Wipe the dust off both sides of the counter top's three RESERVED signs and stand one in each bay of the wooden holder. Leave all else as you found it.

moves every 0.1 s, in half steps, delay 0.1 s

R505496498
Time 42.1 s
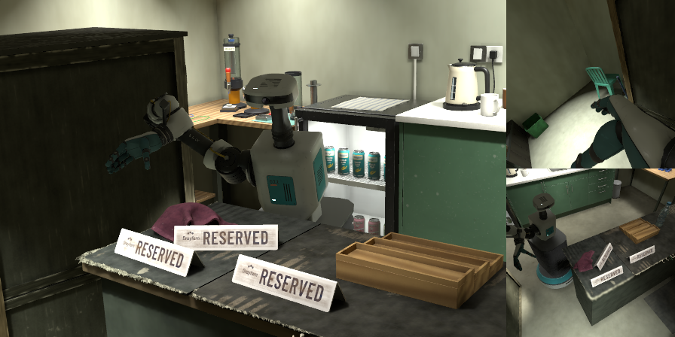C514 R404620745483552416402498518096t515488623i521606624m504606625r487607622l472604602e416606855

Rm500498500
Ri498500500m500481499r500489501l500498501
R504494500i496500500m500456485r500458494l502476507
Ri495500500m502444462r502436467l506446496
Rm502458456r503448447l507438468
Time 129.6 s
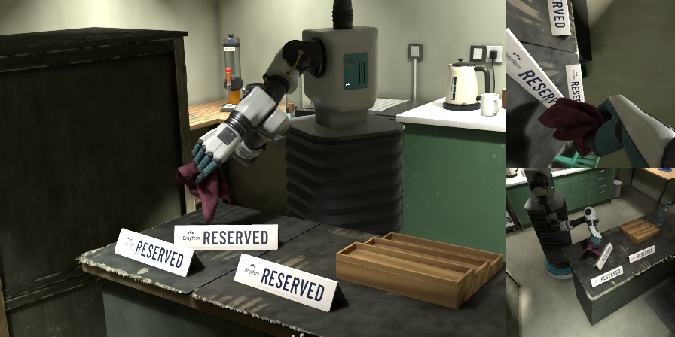C514 R461608660439576520468499405000t516536622i517555622m506546561r490543556l478542551e482605745

R475556539503512499500i506471484
R486562523502508501500m501499501
R496566509500504500500r499501500
R501566503i506472484
R502562501t503524490i503483492m500498504r500499502l500499501
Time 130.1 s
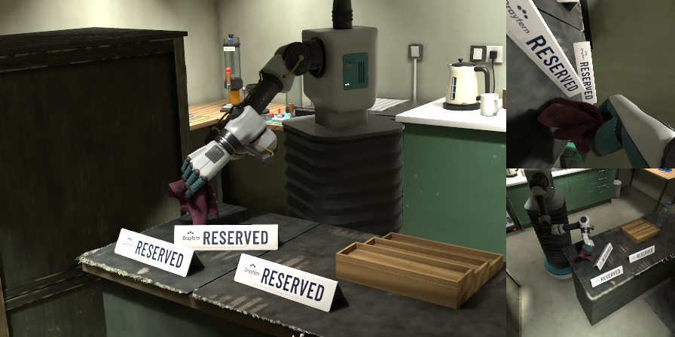C514 R456623667441577524462500408000t515535623i517555622m507546561r490543556l478542551e477608753

R502556501t501499500i500506501m500496506r500498506l501498505
R501532503t499481502i497522503m500498508r500499506l501498508
R501512503t498478501i495525502m500499512r500499504
Rt498480500i496521500m500500512r500500502
Rt499487499i498513499m499501510r500500502l500500502
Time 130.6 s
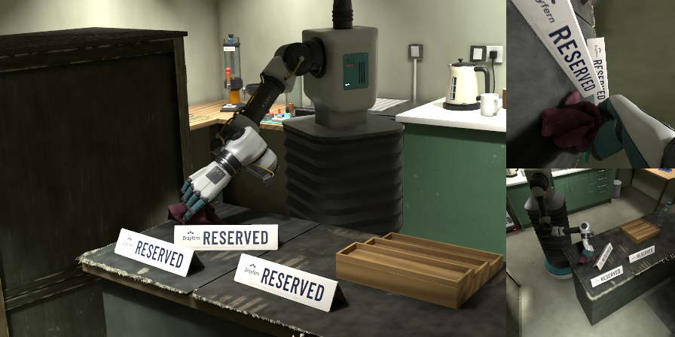C514 R456633667441577525461500408032t515515624i514580625m507543573r490541562l479539558e480611755

Rt500498500i500503500m499501504r500500502
Rt500503500i501497500m500500499r500500502
Rt501513500i502491500m500499497r500499502
Rt502526496i503478497m500499497r500499499l501500498
R507490499t502524496i502479497m500500498r500500498
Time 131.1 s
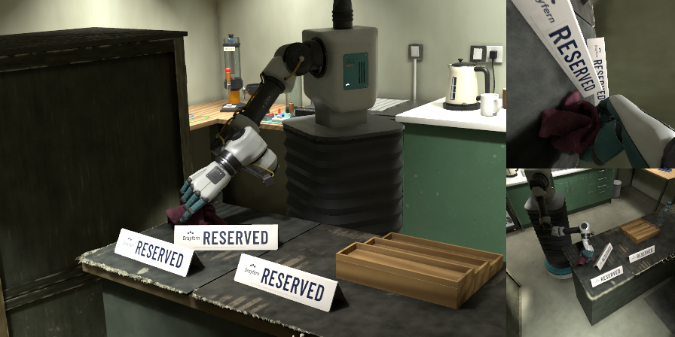C514 R456633667441577525461500408023t515521624i516575625m506543575r490540565l478539559e480611755

R518476494t500507499i500494500r500500499
R530462491t499485502i499513502r500500502l500500501
R536454487t499478502i499519502m500500501r500500502l500500502
R536450487t499479501i499517500r500500502
R533446488i500509500
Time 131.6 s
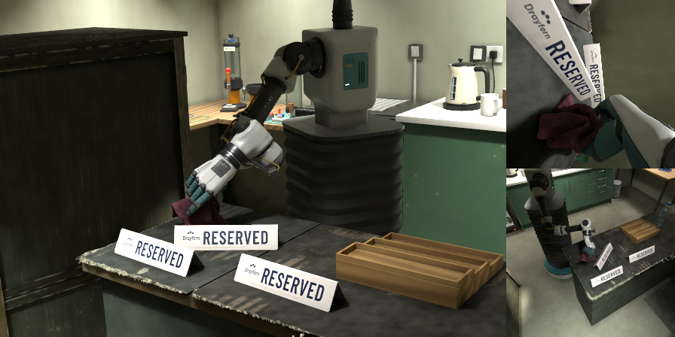C514 R462626665441577525461500408035t515513624i515583626m506544574r490540565l479539559e486612749

R528438490t500496500i500502500
R520428493i500499500
R512424496t501502500
R506428500
R503444503t500501500
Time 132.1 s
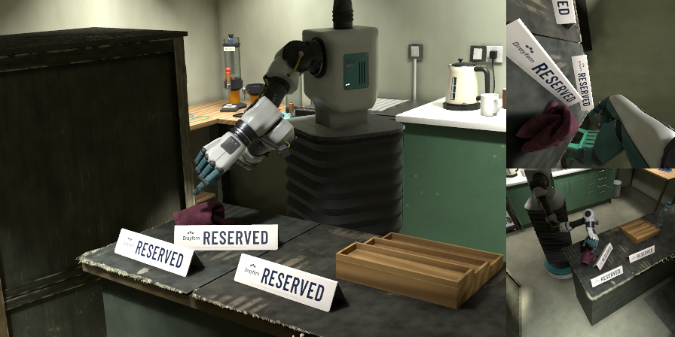C514 R467609663441577525461500408044t515506624i515587625m506544575r490540566l479539560e491608741

R501468503
R501488503
hold
hold
hold
B500499499
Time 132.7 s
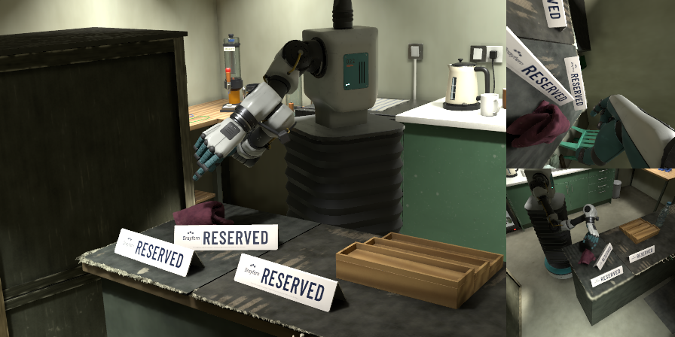C514 R467605663441577525461500408043t515507624i515587625m506544575r490540566l479539560e491607740

B500494497
B500486494
B499477490
B498470486
B498463483
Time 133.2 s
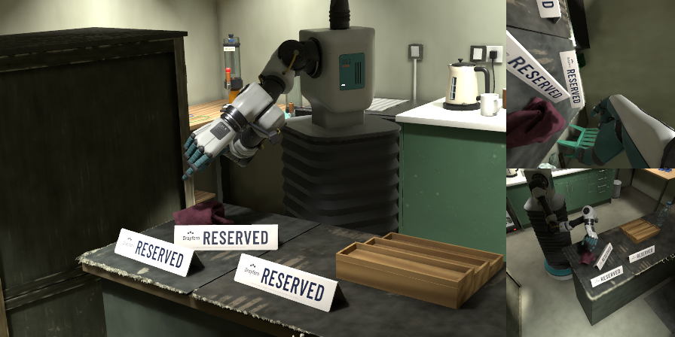C514 R453605663441577527458500409043t515507624i515587625m506544575r490540566l479539560e481607739

B498458481
B498454479
B497452478
B497452478
B498454478
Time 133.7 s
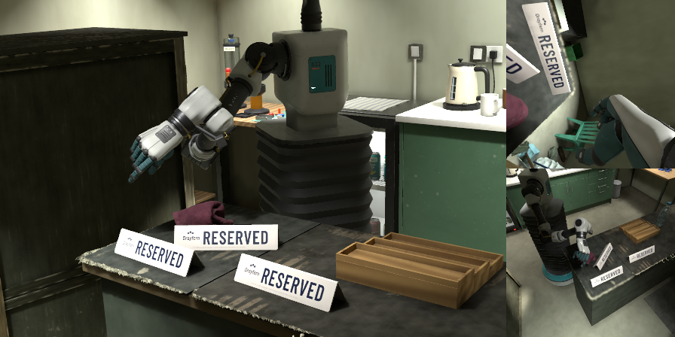C514 R422605664444577531452500412043t515507624i515587625m506544575r490540566l479539560e454607739

B498456479
B498460481
B498465485
B499472487
B499480491
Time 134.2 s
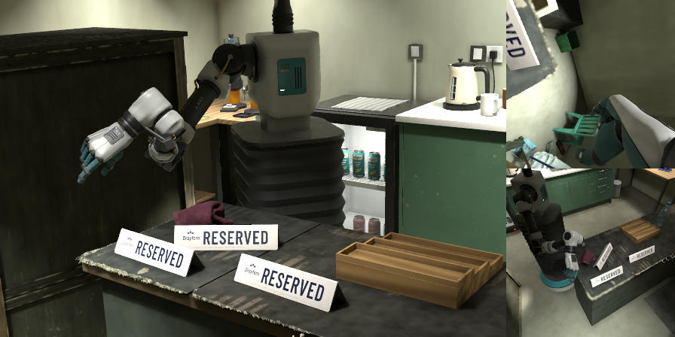C514 R393605668446577534447500415043t515507624i515587625m506544575r490540566l479539560e432607740

B499489494
hold
hold
hold
hold
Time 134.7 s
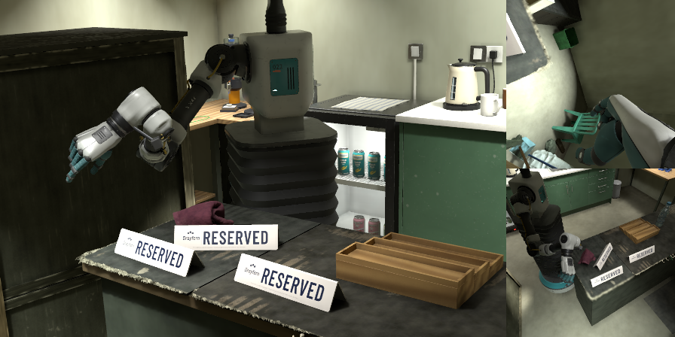C514 R392604669446577534446500416043t515507624i515587625m506544575r490540566l479539560e429607740

hold
hold
hold
hold
hold
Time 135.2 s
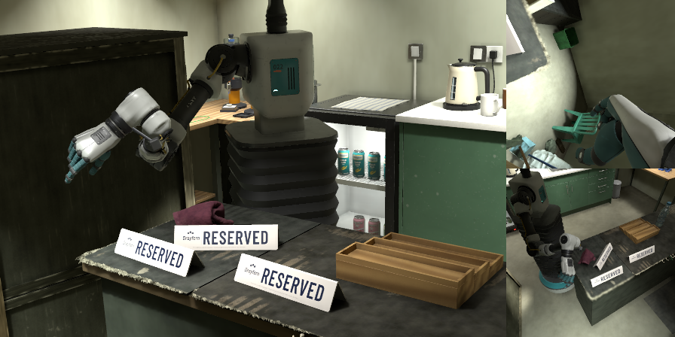C514 R391605669446577535446500416043t515507624i515587625m506544575r490540566l479539560e428607741

R505494498494506493500t500504500i500495500
R508496492488512487500t500510500i500489500
R509496489482516480500t500511500i500488500
R512496486479518478500t500510500i500495500
R512494486478520476500t500502500i500495500
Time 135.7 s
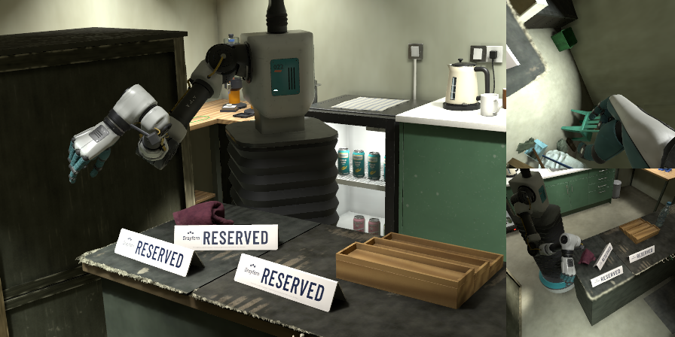C514 R393605666459586531438498422027t515517624i515576625m506544575r490540566l479539560e428605738

R513494484478522474500t500502500i500497500
R513494484478524474500t500499500i500499500
R513496484480524475500t501510498i501490498m500500498r500500499l500500499
R513496484482522475500t500502500i500499500m500500499r500500501l501500500
R512496486482524475500t501510498i501490498m500500499r500500499l500500499
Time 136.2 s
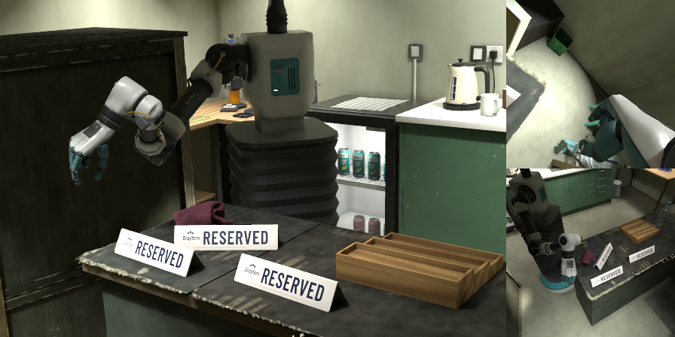C514 R397605661487597519422502437018t515523624i516570625m506543573r490540566l479539559e428601735

R513496484482524475500t499497501i499504501m500500501r500500501l500500501
R513496484484526476500
R515496485485526474500
R517498485485526474500t500498500
R514498486487526475500l500500499
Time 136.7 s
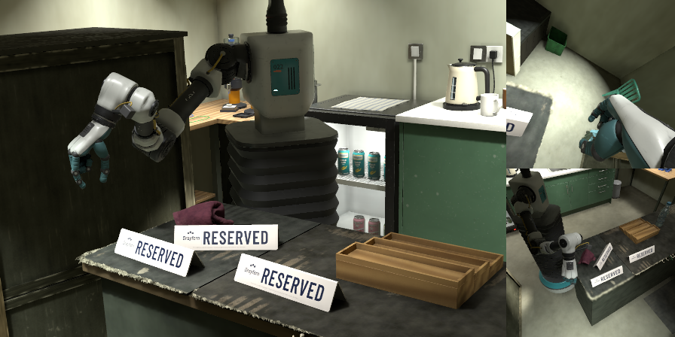C514 R402606656512599506412514455022t515521624i515572626m506543574r490540566l478539560e427598732

R514498486487528475500
R513498488489528474500
R513498488489528474500
R514498486489528474500
R516498487490528477500
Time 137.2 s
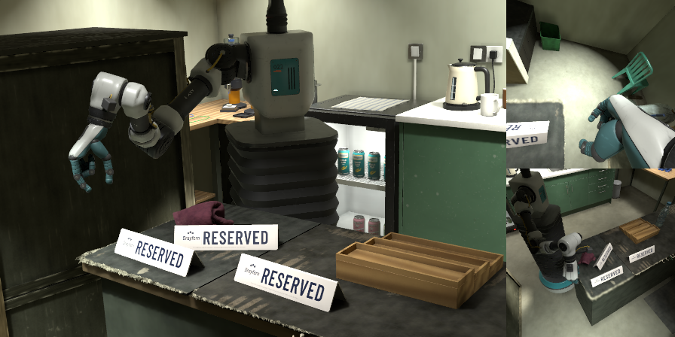C514 R405606652532594493408529473022t515521624i515572626m506543574r490540566l478539559e427595731

R515498489493528475500
R515498489494528474500
R513498490494530474500
R513500490495530476500
R515500491495530476500
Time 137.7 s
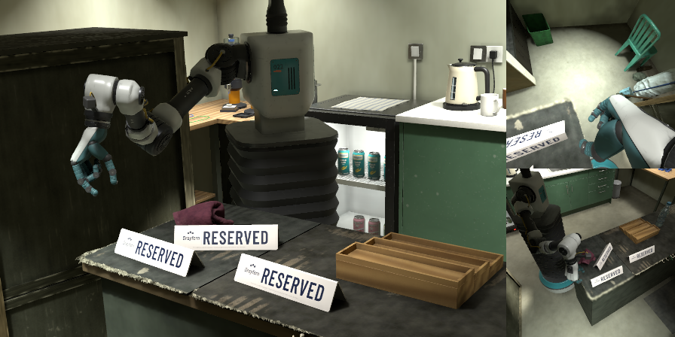C514 R409607648548585478413548495022t515521624i515572626m506543574r490540566l478539559e426593730

R515500491497528475500
R515498491498528473500
R514498493500530474500
R514500493500530474500
R514500493502530475500
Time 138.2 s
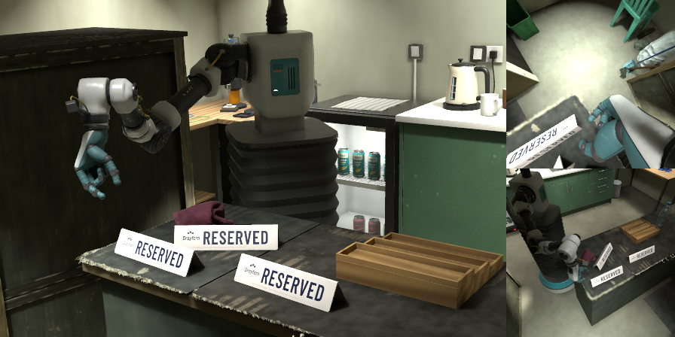C514 R413607644558572463427566515022t515521624i515572626m506543574r490540566l478539559e425591729

R513500495502530475500
R515500495502530475500
R515502495504530474500
R515508495505528476500
R512532498504520480500
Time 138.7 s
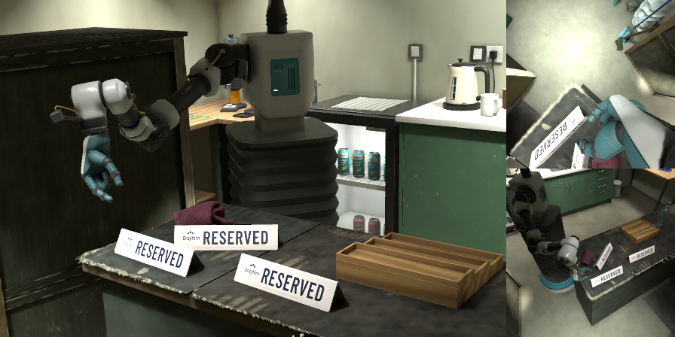C514 R416608642562561450449579534022t515521624i515572626m506543574r490540566l478539559e424590729

R506558500503514488500
R504568502500506494500
R504562502
R503536503
hold
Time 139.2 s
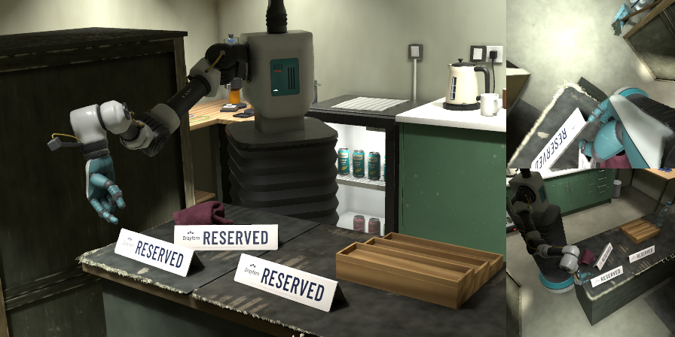C514 R417623641562557447456582537022t515521624i515573626m506543574r490540566l478539559e424595733

hold
hold
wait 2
R504520500
R510542496
R522546488
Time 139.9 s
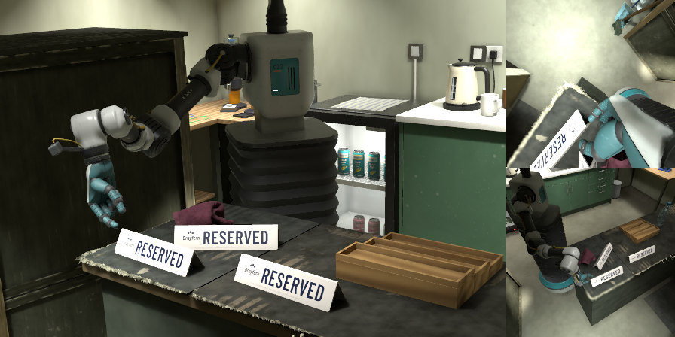C514 R417627641562557447456582537022t515521624i515573626m506543574r490540566l478539559e425596733

R530528480
R534512475
R533502477500502500500t500505500i500495500
R521488485498502495500
R505476498496500488500i500494500
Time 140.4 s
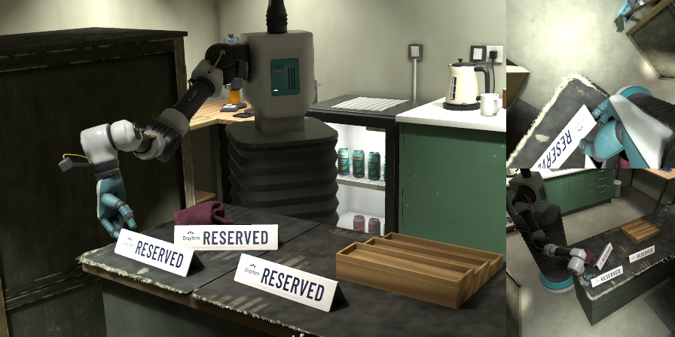C514 R424631635563556446458583537017t515524624i515569626m506543574r490540566l478539559e433598728

R493466506496500483500t500504500i500495500
R495462507496500483500t500504500i500494500
R498460506496502483500i500495500
R500460504496500483500t500504500i501493500
R498464506496500483500t500504500i501493499
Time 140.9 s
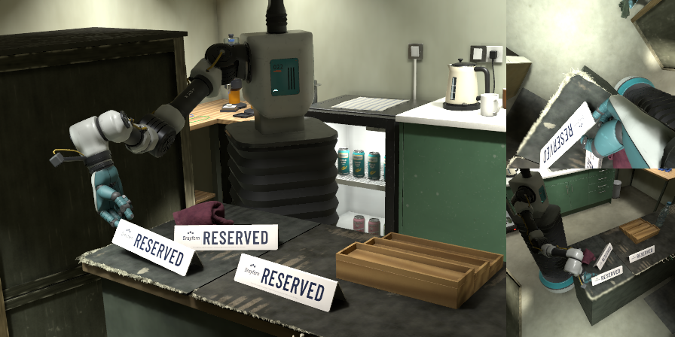C514 R423622635570545444470589535009t515529624i515563626m506543574r490540566l478539559e428593729

R498472506496500483500t500504500i501493499
R498482506496502483500t500504500i501494500
R500490504495502485500t500504500i500495500
R500494504497502490500t500504500i500495500
R502496505t500501500i500497499
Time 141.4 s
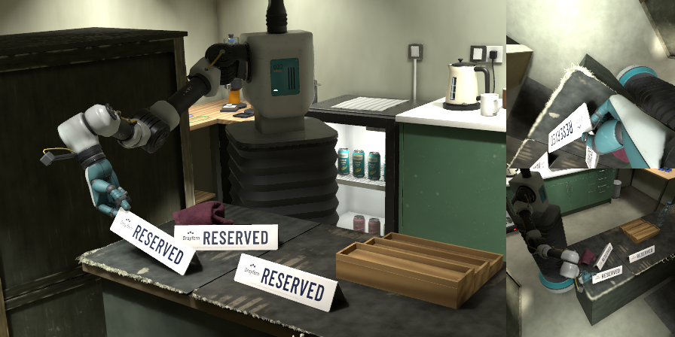C514 R422619635574534442482593533000t515534625i516556626m506543574r490540566l478539559e424591730

Rt501515495i503483493m500500499r500500498l501500499
Rt503529487i506470484m500500497r500500497l501500497
Rt505540478i508462475
Rt504532484i506469482m500500497r500500497
Rt503523490i504476488m500500497r500500497l501501498
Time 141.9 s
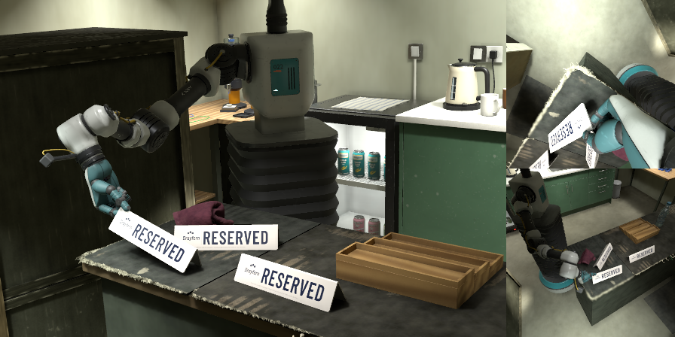C514 R422618635574534442483593533000t515538623i517553625m506543571r490540563l479539557e424591730

Rt503515494i503482492m500500497l501501498
R503492503498500499500m500500497r500500497l500501498
R502476505492502492500t503516494m500500497l500500498
R500458506486502486500i503483492m500500497r500501497l500500498
R498440510482504480500t503519493i504481491m500500497l500501498
